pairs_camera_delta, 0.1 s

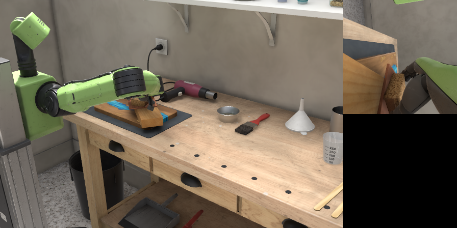R -132 -62 1733, 18 27 95, -95 -19 24, 94, tips 15 -7 125, 21 102 125, 4 101 126, -12 101 122. Camera 739, -4 -91 -41

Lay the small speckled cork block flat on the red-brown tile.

grip=-1 thumb thumb_x=+0 thumb_y=+0 thumb_z=+0 index index_x=+0 index_y=-2 index_z=+0 middle middle_x=+0 middle_y=+1 middle_z=+0 ring ring_x=+0 ring_y=-1 ring_z=+0
